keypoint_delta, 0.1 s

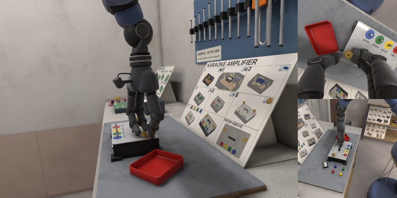R -21 166 507, 0 100 0, -57 0 82, 24, tips 0 -24 177, 15 23 178, -15 22 178. Base. Camera 252, -1 16 99, 100 7 0

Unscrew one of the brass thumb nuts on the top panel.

R498500500484501493516501506t500500500i500499500m500500500 B500500500
